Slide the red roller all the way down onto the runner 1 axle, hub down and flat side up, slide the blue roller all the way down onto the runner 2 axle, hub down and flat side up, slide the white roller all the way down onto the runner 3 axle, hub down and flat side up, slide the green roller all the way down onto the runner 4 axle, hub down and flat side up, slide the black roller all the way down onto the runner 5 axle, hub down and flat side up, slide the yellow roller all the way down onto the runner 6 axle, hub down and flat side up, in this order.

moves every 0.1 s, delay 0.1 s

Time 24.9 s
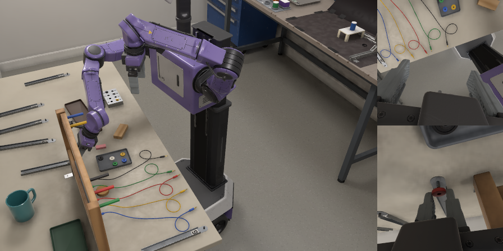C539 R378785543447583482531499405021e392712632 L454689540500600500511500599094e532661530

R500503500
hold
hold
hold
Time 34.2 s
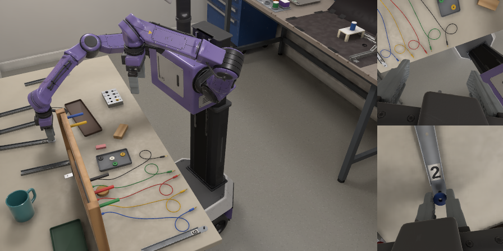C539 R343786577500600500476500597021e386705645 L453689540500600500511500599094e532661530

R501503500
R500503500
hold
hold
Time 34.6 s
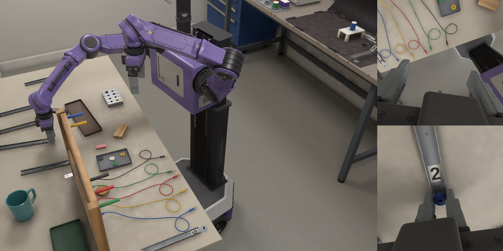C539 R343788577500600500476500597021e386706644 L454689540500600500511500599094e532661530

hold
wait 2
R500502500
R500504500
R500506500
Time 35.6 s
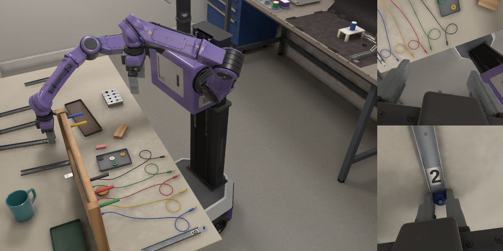C539 R343790577500600500476500597021e386707644 L454689540500600500511500599094e532661530

hold
R500501500500500500510
R500501500500500500507
hold
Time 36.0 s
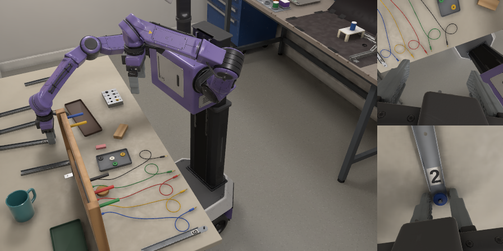C539 R343791577500600500476500597031e386708644 L454689540500600500511500599094e532661530

R500492500
R501483501
R505473504500496500500e498484513
R512470508500492500500
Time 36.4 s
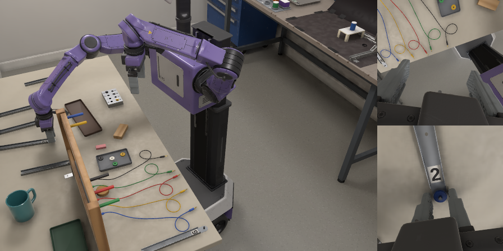C539 R343787577500600500476500597028e386706644 L453689540500600500511500599094e532661530

R526466510500487500500
R541464512500483500500
R556468508500481500500e502467529
R564474503500479499500e504473522
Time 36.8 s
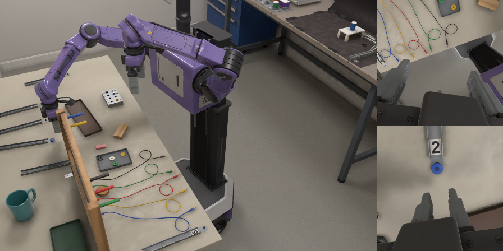C539 R353775581499600500460500592028e385696653 L453689540500600500511500599094e532661530

R567483495501479499500e506480509
R568489488501479499500e507484498
R568495482501479499500e508489487
R567497476500479499500e510492478
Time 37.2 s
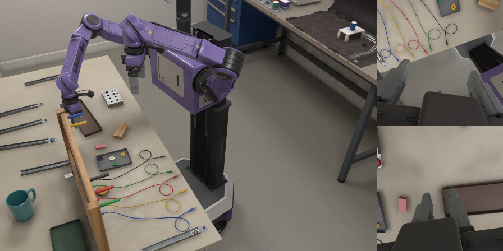C539 R377769579499600500438500578028e387687658 L453689540500600500511500599094e532661530

R564500471500479500500e511497470
R562502467500479500500e513501463
R558506461500479499500e516506457
R553510457500479499500e518512453
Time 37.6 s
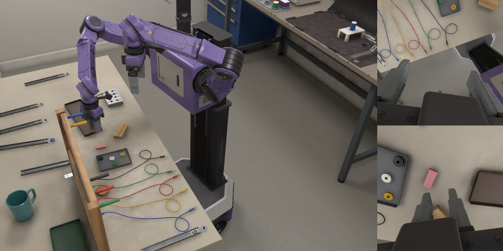C539 R400769568499600500420499560028e391685649 L454689540500600500511500599094e532661530

R544514455500480499500e519518453
R533518457500482500500e519523456
R521519465499486500500e515523466
R511518474499490500500
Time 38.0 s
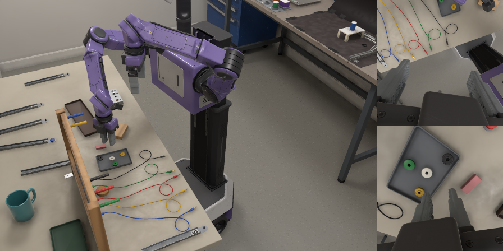C539 R416775551500600501407500537028e399693629 L454689540500600500511500599094e532661530

R504513485499494500500
hold
hold
hold
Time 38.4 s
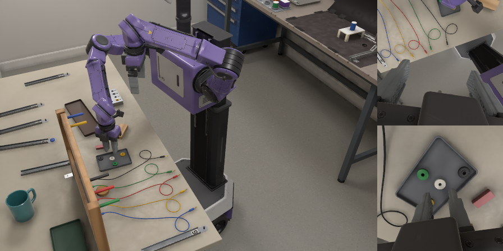C539 R417778547500600500405500532028e401696625 L453689540500600500511500599094e532661530

R499508500
R499516500
R499522500
R500522500
R500518500
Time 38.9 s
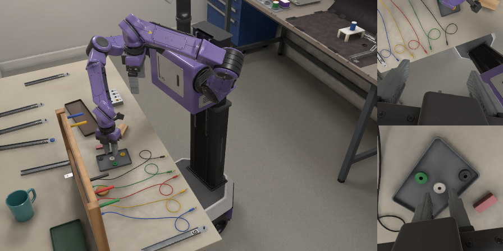C539 R417783547500600500405500532028e401698624 L454689540500600500511500599094e532661530

R500514500
R500509500
R500506500e498507500
R499503500e498505501
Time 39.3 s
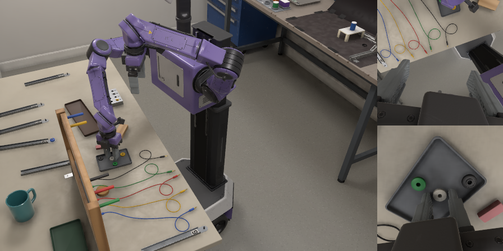C539 R417789547500600500405500532028e401702623 L454689540500600500511500599094e532661530

hold
R500501500
R500500500500500500485
hold
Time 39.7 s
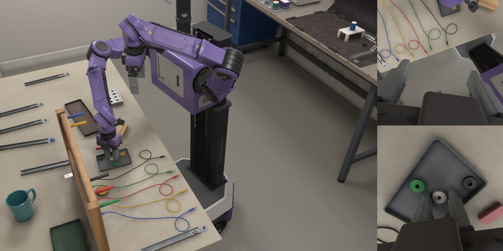C539 R416789547500600500405500532027e401702623 L453689540500600500511500599094e532661530

hold
hold
hold
R501500500500500500490
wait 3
R500490500
R499480502500501500500
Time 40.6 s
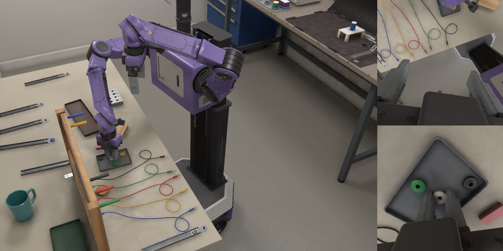C539 R417789547500600500405500532021e401702623 L454689540500600500511500599094e532661530

R498472510500503500500
R495471521500504500500
R487471537500507500500e482472536
R478471551500509500500e476472550
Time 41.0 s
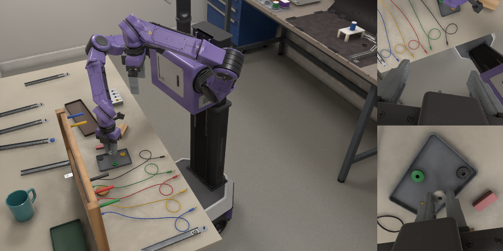C539 R416781550500600500406500535021e399696627 L454689540500600500511500599094e532661530

R469475559501510500500e475475559
R463481562501511499500e478481562
R458487561501511499500e481488563
R455491560501511499500e485493563
